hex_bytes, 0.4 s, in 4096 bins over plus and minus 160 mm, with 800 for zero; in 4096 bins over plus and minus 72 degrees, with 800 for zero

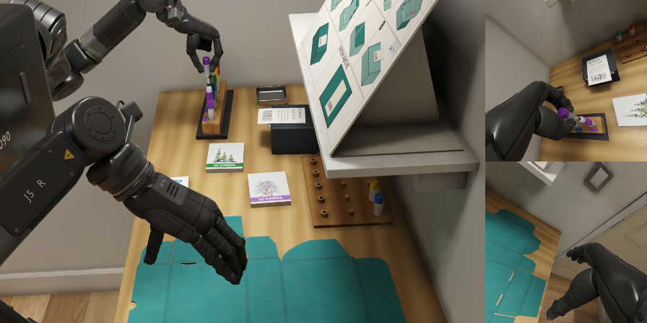R -90 544 618, 1 100 0, 99 0 -17, 96, tips 15 -12 123, 21 106 124, 4 106 125, -13 107 122, -28 104 102. L -118 618 1396, 0 100 0, -93 0 -37, 9, tips 16 -34 124, 24 -59 125, 7 -57 125, -10 -42 56, -21 -42 51. Base. Camera 807, -3 54 84, 100 5 0

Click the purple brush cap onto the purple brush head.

8008008008008008000008008008008008008008008008008008008008008008008077F4826800800800FFF800800800800800800800800800800800800800800800800800800
